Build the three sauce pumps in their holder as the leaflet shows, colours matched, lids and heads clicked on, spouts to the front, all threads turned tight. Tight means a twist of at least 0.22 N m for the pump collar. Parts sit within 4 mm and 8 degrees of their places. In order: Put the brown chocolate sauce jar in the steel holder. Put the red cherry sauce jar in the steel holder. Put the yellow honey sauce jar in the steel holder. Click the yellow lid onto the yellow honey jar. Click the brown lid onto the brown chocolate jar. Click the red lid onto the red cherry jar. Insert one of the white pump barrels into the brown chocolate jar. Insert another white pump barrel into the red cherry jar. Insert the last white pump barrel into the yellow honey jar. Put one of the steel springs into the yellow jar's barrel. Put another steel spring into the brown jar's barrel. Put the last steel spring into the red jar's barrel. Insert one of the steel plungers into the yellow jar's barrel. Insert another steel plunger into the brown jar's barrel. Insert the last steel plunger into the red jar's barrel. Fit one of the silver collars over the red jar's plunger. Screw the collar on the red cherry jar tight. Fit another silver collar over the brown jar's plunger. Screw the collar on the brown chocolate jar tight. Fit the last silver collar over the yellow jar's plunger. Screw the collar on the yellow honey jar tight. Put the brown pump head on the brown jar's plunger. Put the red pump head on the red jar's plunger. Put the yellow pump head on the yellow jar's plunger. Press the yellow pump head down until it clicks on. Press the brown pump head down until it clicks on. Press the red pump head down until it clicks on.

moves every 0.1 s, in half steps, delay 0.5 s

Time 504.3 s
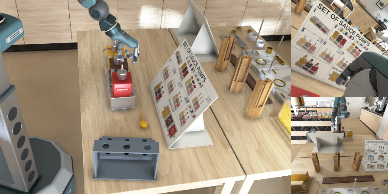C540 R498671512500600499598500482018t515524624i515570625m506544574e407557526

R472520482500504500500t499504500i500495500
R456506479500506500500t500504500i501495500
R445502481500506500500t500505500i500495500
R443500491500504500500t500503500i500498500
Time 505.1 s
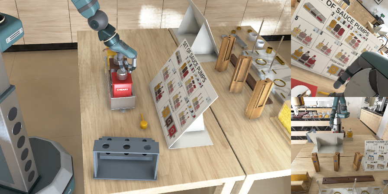C540 R495679506500600500597500477003t515533624i516559626m506544574e411561522

R478500521500496500500
R484500521500496500500
R487500519501496502500t500499500i500501500
R493500514
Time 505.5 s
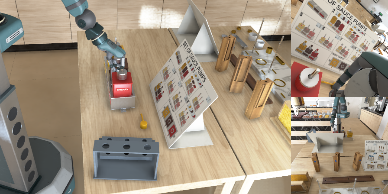C540 R484679507501600500597499475000t516538624i516554625m506543574e405556522

hold
hold
hold
R491494492495494507500
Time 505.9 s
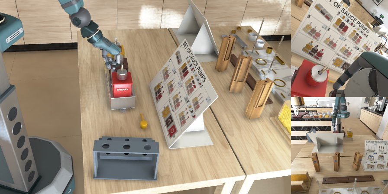C540 R480679511501600500597499478000t515538625i516556626m506544574e403554524

R480488486493488514500
R471482478491484521500
R464478473489480525500
R460476468490478529500
R459476467490476529500
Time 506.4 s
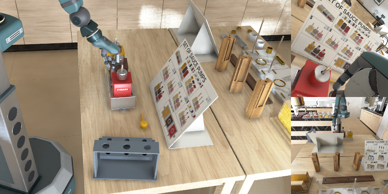C540 R480679512500600500598500478000t515538624i516556625m506544575e402553525

R456476466493476529500
R456476466495474531500
R456476466496474529500
R456476464498474528500
